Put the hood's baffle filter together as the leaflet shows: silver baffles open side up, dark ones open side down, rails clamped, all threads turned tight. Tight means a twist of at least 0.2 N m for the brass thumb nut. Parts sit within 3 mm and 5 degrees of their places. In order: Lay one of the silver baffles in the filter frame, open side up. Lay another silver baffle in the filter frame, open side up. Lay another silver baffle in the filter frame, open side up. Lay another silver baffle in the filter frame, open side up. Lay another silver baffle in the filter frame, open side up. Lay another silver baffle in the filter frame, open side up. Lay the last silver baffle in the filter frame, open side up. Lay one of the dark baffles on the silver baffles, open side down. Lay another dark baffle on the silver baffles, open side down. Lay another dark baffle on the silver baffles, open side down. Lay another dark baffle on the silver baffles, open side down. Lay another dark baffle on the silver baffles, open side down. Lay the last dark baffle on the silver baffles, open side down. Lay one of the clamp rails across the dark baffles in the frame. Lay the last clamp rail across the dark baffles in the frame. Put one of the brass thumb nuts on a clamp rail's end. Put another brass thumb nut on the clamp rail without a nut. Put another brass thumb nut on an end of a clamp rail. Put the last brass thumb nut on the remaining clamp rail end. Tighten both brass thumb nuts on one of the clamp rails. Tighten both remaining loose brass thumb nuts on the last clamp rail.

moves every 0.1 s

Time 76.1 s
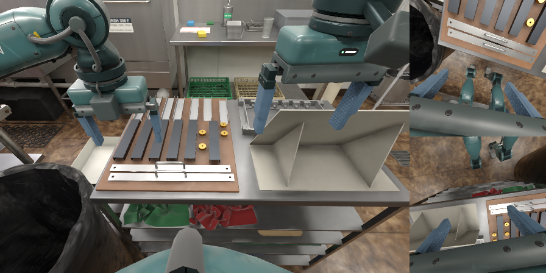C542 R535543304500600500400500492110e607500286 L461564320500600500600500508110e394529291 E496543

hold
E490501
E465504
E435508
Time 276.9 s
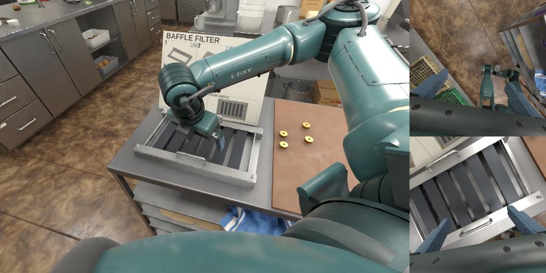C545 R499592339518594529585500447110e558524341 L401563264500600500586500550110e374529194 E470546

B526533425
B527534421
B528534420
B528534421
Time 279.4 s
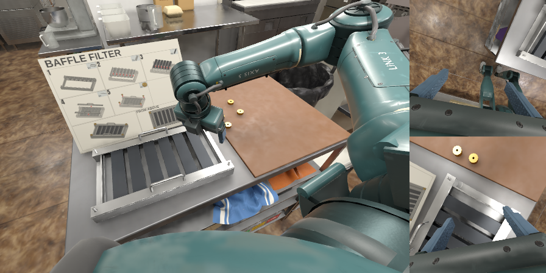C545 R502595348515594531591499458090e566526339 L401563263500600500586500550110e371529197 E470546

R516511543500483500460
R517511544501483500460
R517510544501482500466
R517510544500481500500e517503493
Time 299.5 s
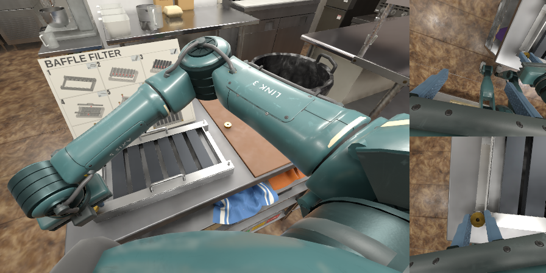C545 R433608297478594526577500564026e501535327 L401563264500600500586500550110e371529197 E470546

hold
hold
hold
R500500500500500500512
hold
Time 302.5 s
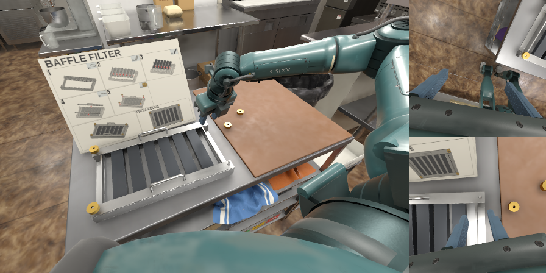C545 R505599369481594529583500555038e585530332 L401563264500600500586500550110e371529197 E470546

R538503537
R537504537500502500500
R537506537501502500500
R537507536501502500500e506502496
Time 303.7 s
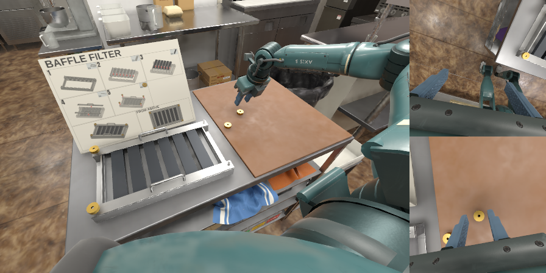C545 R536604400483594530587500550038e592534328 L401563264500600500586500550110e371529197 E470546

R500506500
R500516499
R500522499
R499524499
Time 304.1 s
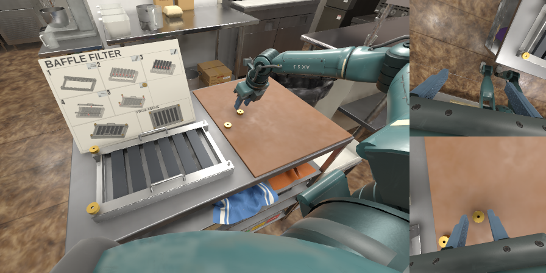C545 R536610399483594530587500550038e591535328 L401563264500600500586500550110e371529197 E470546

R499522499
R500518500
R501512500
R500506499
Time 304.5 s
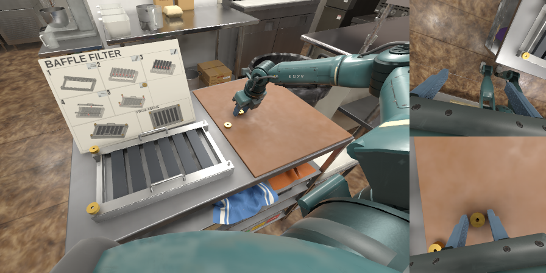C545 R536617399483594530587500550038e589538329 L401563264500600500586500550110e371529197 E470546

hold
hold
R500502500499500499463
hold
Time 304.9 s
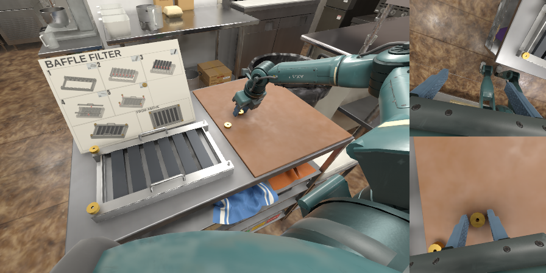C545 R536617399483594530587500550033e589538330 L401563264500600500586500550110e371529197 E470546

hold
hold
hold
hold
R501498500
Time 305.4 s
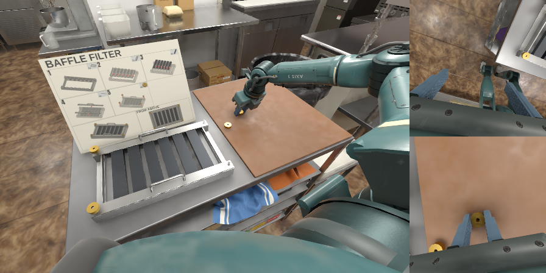C545 R536617399483594529587500550025e589538330 L401563264500600500586500550110e371529197 E470546

R501490500
R500480500
R500473500
R500473500e504489496
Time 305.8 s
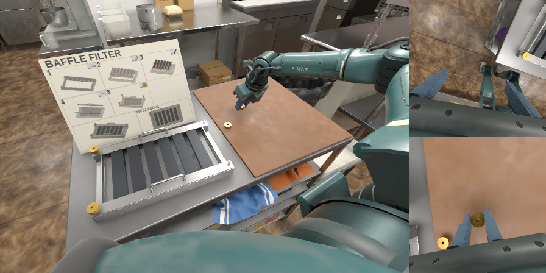C545 R536609399483594530587500550025e591536328 L401563264500600500586500550110e371529197 E470546

R500480500
R500488500
R500495500
hold
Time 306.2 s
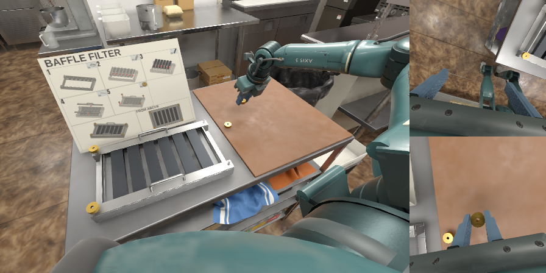C545 R536604399483594529587500550025e592533328 L401562264500600500586500550110e371529197 E470546

hold
hold
R491499493500499500500
R481497485500497500500
R472495477501495500500
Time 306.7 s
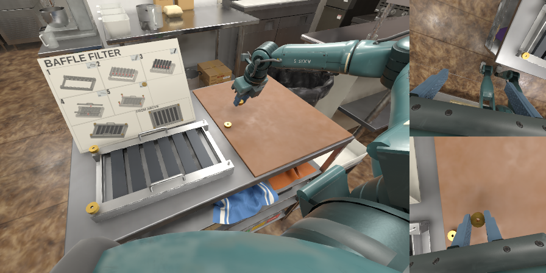C545 R532603396483594529586500552025e592532328 L401562263500600500586500550110e371529197 E470546

R466495472500495500500
R463497470500494501500
R462499469499494501500
R464501469499494500500
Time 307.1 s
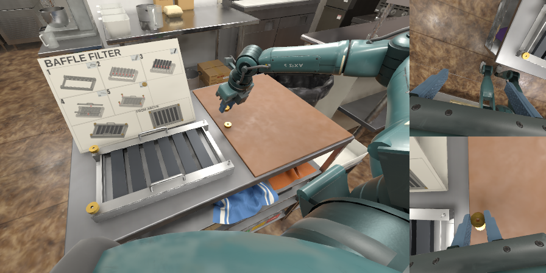C545 R517602383480594528581500559025e589532329 L401562264500600500586500550110e371529197 E470546

R466501471500494500500e486494508
R474500478500496500500
R482500485500497500500
R490501492
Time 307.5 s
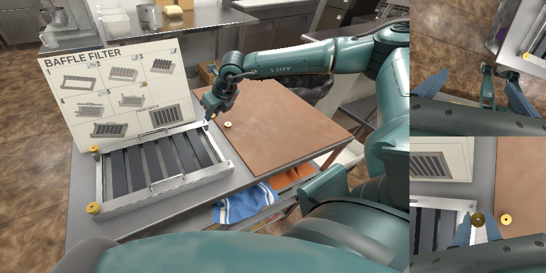C545 R505602373478594527577499564025e584530332 L401562263500600500586500550110e371529197 E470546

hold
R500499500
hold
hold
hold
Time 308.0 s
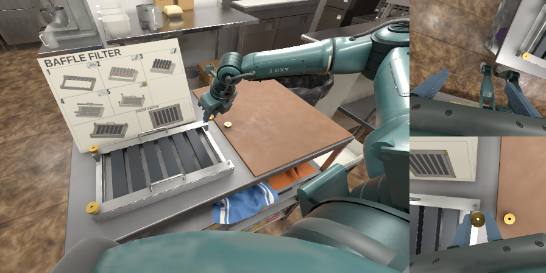C545 R504602373478594526577500564025e584530333 L401562264500600500586500550110e371529197 E470546

R494502503
R488504506
R487505508
R491505508
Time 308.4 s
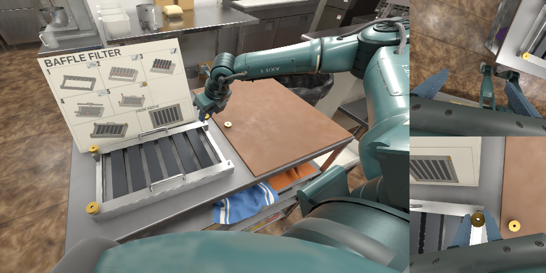C545 R500604375478594526577500564025e579530335 L401562263500600500586500550110e371529197 E470546

R495505506
R497504503
R499502502
hold
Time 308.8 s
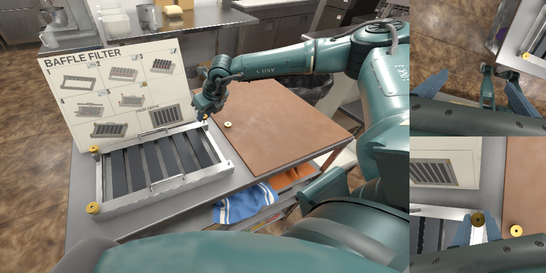C545 R499605377478594526577500564025e577531336 L401562264500600500586500550110e371529197 E470546

hold
hold
R500502499
R500504499
R500505499
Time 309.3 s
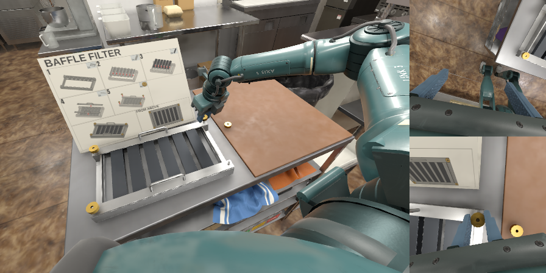C545 R499606377478594527577500564025e577531336 L401562264500600500586500550110e371529197 E470546

R500506500
R500506500
R500505500
R500504500
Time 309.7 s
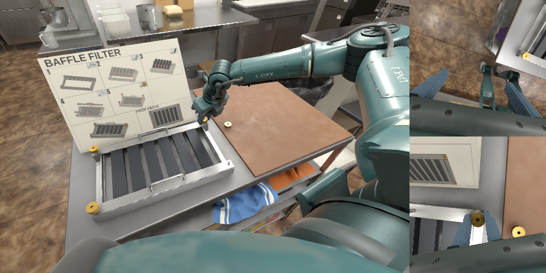C545 R499608377478594526577500564025e577532336 L401562263500600500586500550110e371529197 E470546

R500503499
R500502499
hold
hold
R500500500500500500500
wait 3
R500500500500500500513
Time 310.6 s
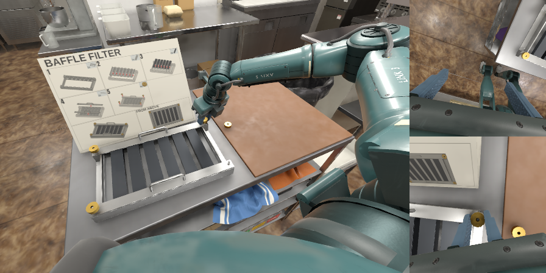C545 R499609377478594527577500564025e577532336 L401562263500600500586500550110e371529197 E470546

hold
hold
hold
R500498500
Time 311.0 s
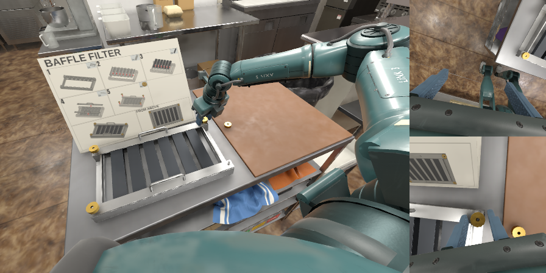C545 R499609377478594527577499564038e577532336 L401562264500600500586500550110e371529197 E470546

R500493500
R501488500499499500500
R507485500499497500500
R516487501500494500500
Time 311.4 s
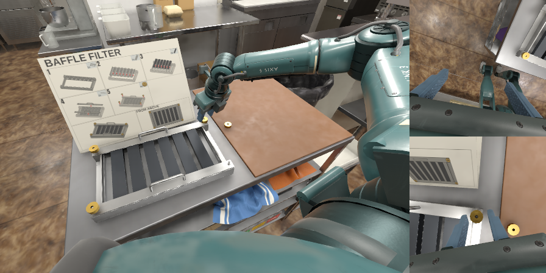C545 R501603377477594525574500567038e579531335 L401562264500600500586500550110e371529197 E470546

R529493503500489500500
R537499504500485500500
R537502504500484500500
R531504503500485500500
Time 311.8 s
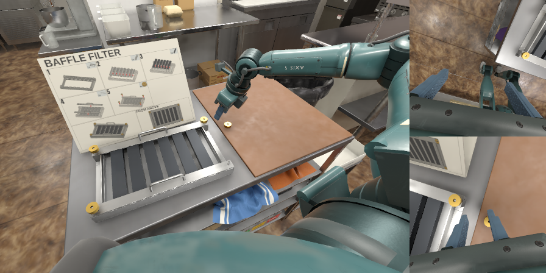C545 R516603378472594520558500581038e591533328 L401562264500600500586500550110e371529197 E470546

R524504503500488500500
R517503502500492500500
hold
hold
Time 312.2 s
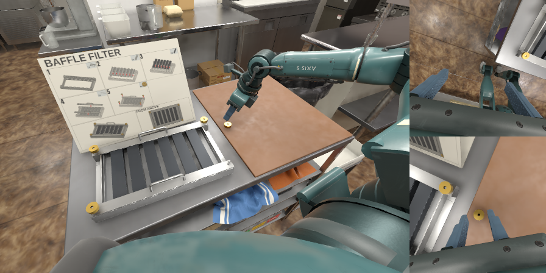C545 R522604379470594517550500587038e595534325 L401562263500600500586500550110e371529197 E470546

hold
hold
R500510500
R499520500
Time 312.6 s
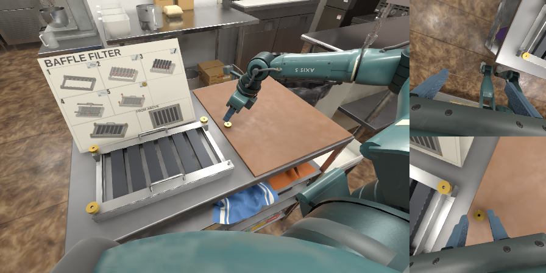C545 R522607379470594517550500587038e595534325 L401562264500600500586500550110e371529197 E470546

R499524500
R499523500e494503504
R500520500e495502504
R500516500e495503505
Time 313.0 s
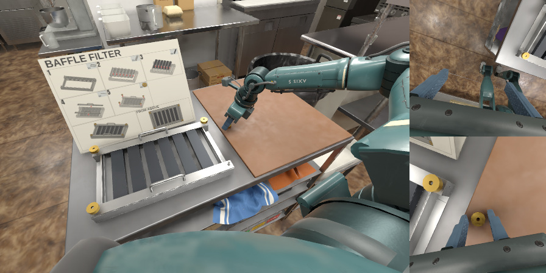C545 R521616379470594517550500586038e593536327 L401563264500600500586500550110e371529197 E470546

R500509500
hold
R500502500500500499462
hold
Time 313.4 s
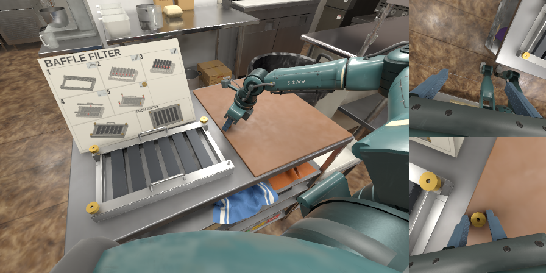C545 R521617379471594517550500587030e592536328 L401562264500600500586500550110e371529198 E470546

hold
hold
hold
hold
R501498501
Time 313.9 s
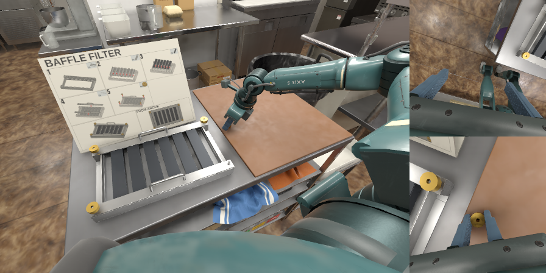C545 R521617379471594517550500587025e592536328 L401562264500600500586500550110e371529198 E470546

R501490501
R500480501
R500473500
R499474500
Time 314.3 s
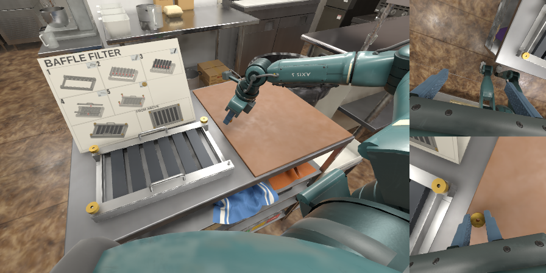C545 R521608379471594517550500587025e594535326 L401562264500600500586500550110e371529197 E470546

R499479500
R500488499
hold
R500499500
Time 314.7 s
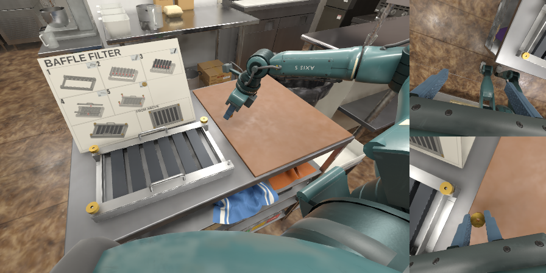C545 R521604379471594517550500587025e595534326 L401562264500600500586500550110e371529197 E470546

hold
hold
R501499490500496501500
R502498478500492500500
R503496467500488500500
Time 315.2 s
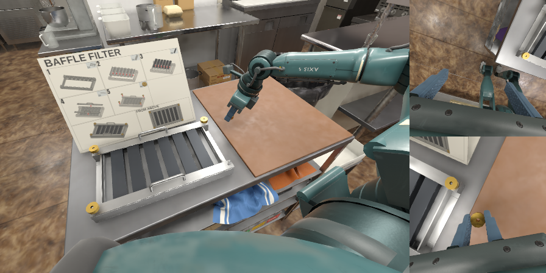C545 R522603374470594516545500589025e597534323 L401562263500600500586500550110e371529197 E470546

R503496460500485500500
R503497457500484500500
R503498456499484500500
R503499456499483500500
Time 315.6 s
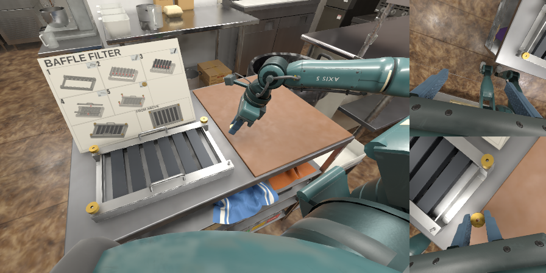C545 R523602356467594508523499597025e605536316 L401562264500600500586500550110e371529197 E470546

R504500456499483500500
R504501456499484500500
R503501459500485500500
R502501469500488500500
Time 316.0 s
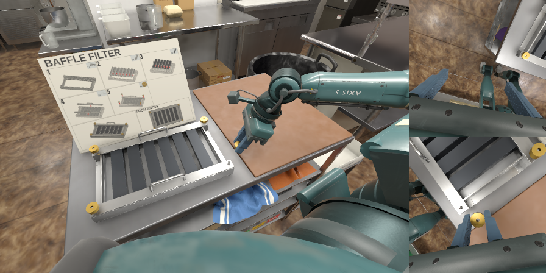C545 R524602337466594500499499600025e611537308 L401562264500600500586500550110e371529197 E470546

R502501479499492500500
R501500489499496500500
hold
hold
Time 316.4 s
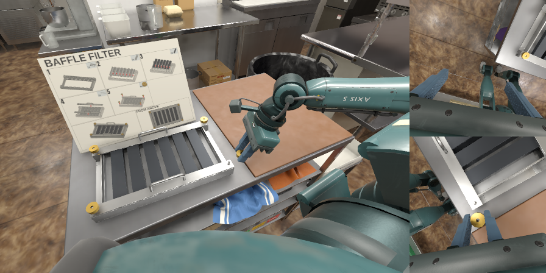C545 R525602331466594497491500600025e612538306 L401562264500600500586500550110e371529197 E470546

hold
R491501498
R483502496
R482503497
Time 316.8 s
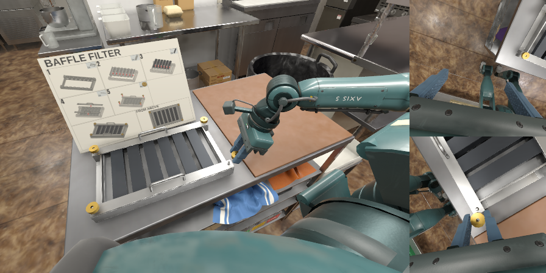C545 R520602330466594497491500600025e610537310 L401562263500600500586500550110e371529197 E470546

R487504498
R492505499
R495504500
R498502500
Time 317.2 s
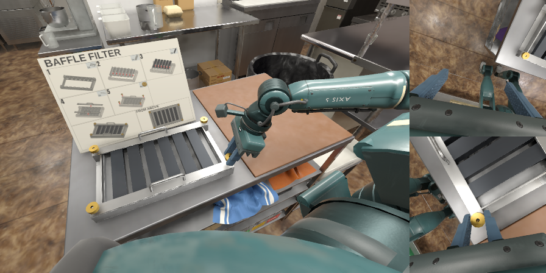C545 R517604330466594497491500600025e607537314 L401562263500600500586500550110e371529197 E470546

hold
hold
hold
hold
R500502500
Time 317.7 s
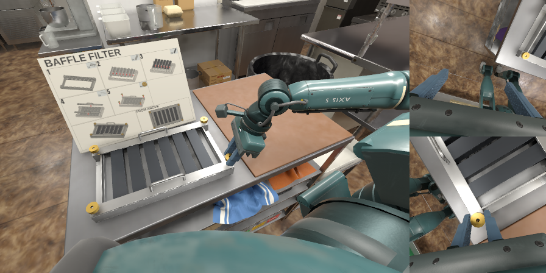C545 R517604330466594497491500600025e607537314 L401562264500600500586500550110e371529197 E470546

R499505500
R499506500e498497503
R500506500
R500506500
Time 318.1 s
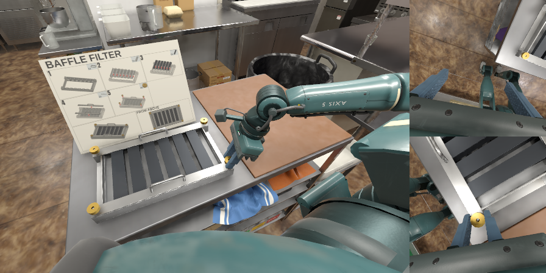C545 R517608330466594497492500600025e606537315 L401563264500600500586500550110e371529197 E470546

R500506500
hold
R500502501
R500501500
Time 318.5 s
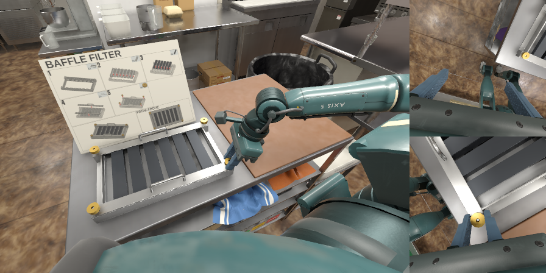C545 R517609330466594497491500600025e606538315 L401563264500600500586500550110e371529197 E470546

hold
hold
R500500500500500500513 L504504504500487500460
L507508508500473500460
R500494501 L510512511500461500460
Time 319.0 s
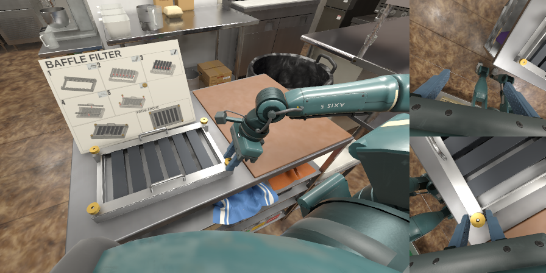C545 R517609330466594497491500600036e606538315 L403565265500600500575500566100e371529199 E470546

R500488500501498499500 L513515512500454500460
R500490499503489497500 L514516513501451500460
R500495499504478495500 L513515514501449500460
R501498500506468492500e486494515 L513515514500449499463e501498517
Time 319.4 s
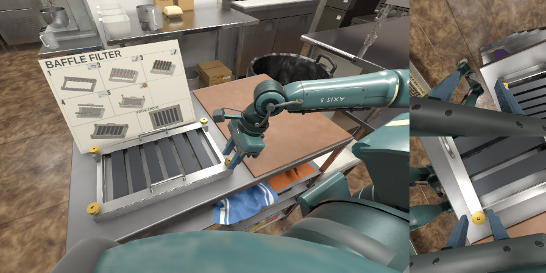C545 R517605330470595495475497597038e604537317 L408572271500600500512500599064e370530207 E470546

R502498500508460490500 L513515514500450500500
R502497500509456489497 L513515514501449500500
R502497499508456489500 L514515514501449500500
R502497500508456489500e478490517 L514515514500449500500
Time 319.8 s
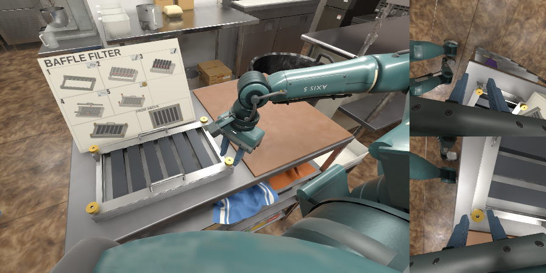C545 R518603330489599494422495562035e596533324 L414578277500600500440500580036e371529215 E470546

R502497502508455490500 L514515514500450500500
R500497501506455495500 L513515514501450500500
R499497500502454498500 L513516513501449500500e504501518
R499497500500454499500e499496501 L513515513500449500500
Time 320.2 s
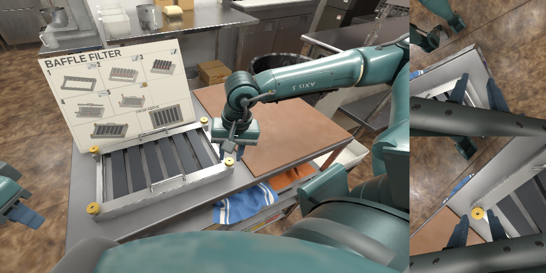C545 R518602330500600500400500498035e591531328 L420585283500600500401500516036e373530225 E470546

R499497500500454500500 L513514514500450500500
R498496500500454500500 L514515514500449500500
R499497500500457500500 L513515514500449500500
R499498500500465500500 L513516514500449500500
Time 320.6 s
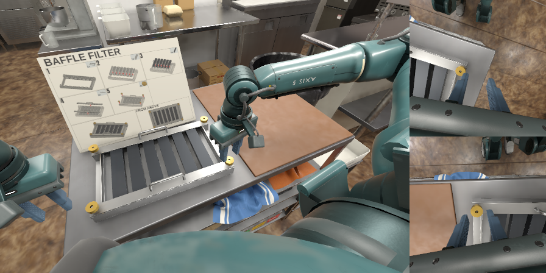C545 R518600330500600500424500435035e591529328 L426590289500600499418500443036e375532234 E470546

R499498500500476500500e500496500 L513516514500450500500e507504520
R499499500500488500500 L514515513500450500500e508504519
R500500500500496500500 L513514513501451500500e508504517
L510512510500461500500e507506514
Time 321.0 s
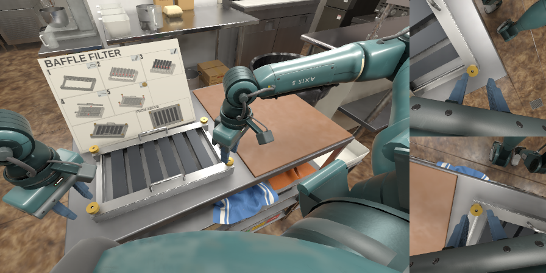C545 R517600330500600500440500420035e590529328 L432598295500600500478500402036e379534242 E470546

L507508508500472500500
L504504504500486500500
R500500500
hold
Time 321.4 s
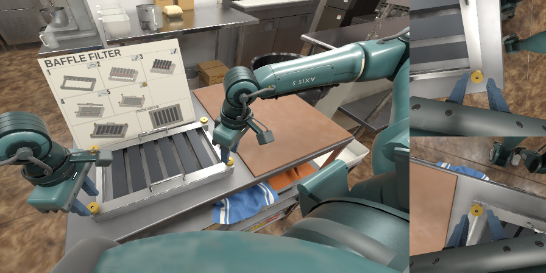C545 R517600330500600500440500420035e590529328 L433600297500600500504500400036e380536245 E470546

L500499500500500500500
hold
R500501500 L500501500500500500497
R501510500 L498509500
R502519501500499500500 L496516500
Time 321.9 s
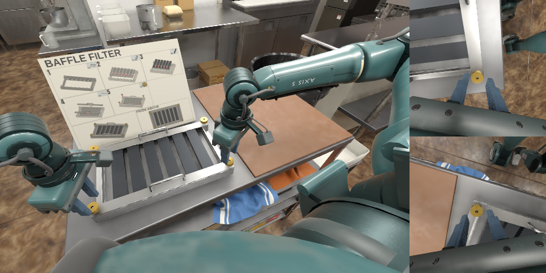C545 R518602330500600500440500420035e590530329 L433602298500600500504500400033e380537245 E470546

R501521501 L497518500
R501518500500504500465 L499515500501504500467
R500511500500525500500 L500509499501525500500
R500504500500547500500 L500504500500547500500
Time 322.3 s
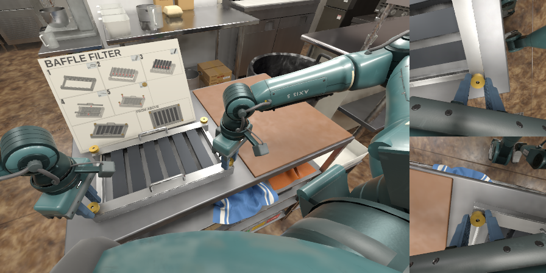C545 R518610330500600500429500430026e589532330 L432607298500600500489500401025e380540244 E470546

R500501500500557500500 L500504500500558500500
R500501500500559500500e501501500 L500504500500560500500e500495502
R500501500500560501500 L500504500500560500500
R499501499500560501500 L500504500500561499500
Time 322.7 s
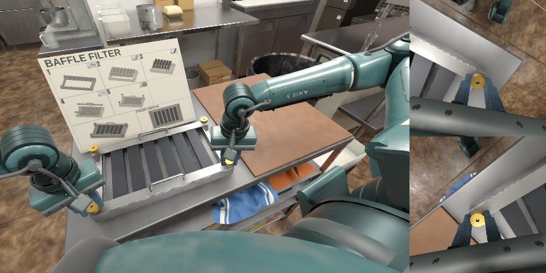C545 R518609331500600500400500510024e590533329 L432607298500600500416500445025e380537245 E470546

R499501499500559500500e499500501 L500504500500560499500
R499501499500560501500 L500504500500560499500
R499501500500560501500 L500504500500560499500
R498501500500559501500 L501504500500560499500
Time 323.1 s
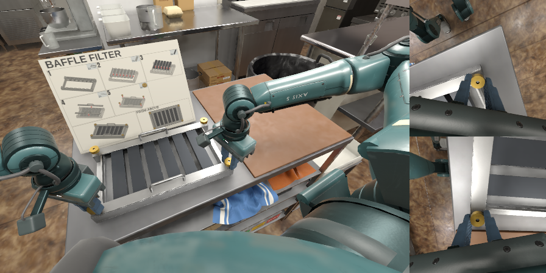C545 R518610331501600500445500584024e590535329 L432608298500600500405500531025e380538245 E470546

R498501500500560501500e500500500 L501504500500561499500e499502500
R498501500500560501500 L501504500500561499500e500499501
R498501500500560501500 L501504500500561499500e499498500
R498501501500560501500 L501504500500560499500e499499500
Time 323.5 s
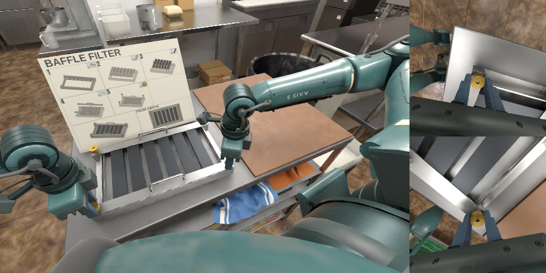C545 R518609330501600500532500595024e590534329 L432607298499600500465500594025e380536245 E470546

R498501501501560501500 L501504499500560499500e499499499
R498501501501559501500 L501504499500560499500e500499500
R498501501500560501500 L501504499500561499500e500499500
R498501502500560501500 L501504499500560500500e501499502
